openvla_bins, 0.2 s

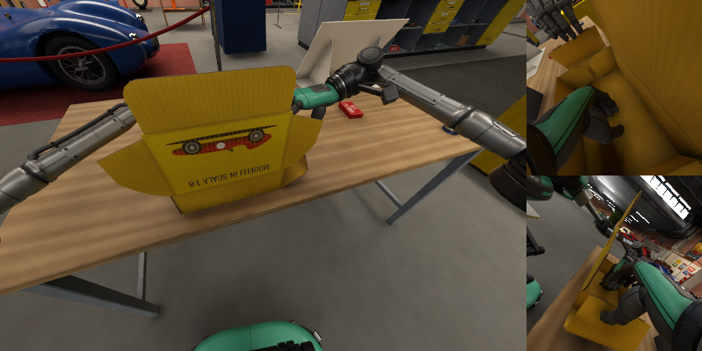R 61 -92 450, -43 73 53, -84 -11 -53, 65, tips 14 5 125, 21 85 126, 4 86 125, -12 86 122, -28 88 109. L -125 9 504, -1 81 59, -95 17 -25, 24, tips 15 -27 124, 20 -67 125, 4 -66 125, -12 -69 121, -28 -70 109. Base. Head -9 35. Camera 1192, 4 -65 -76

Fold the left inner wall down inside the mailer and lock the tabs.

158 117 134 142 126 131 168 128 130 128 128 128 128 128 128 128 128 128 128 128 128 128 128 128 129 128 128 128 67 128 128 128 128 128 128 129 128 128 128 128 128 128 128 128 128 128 128 128 128
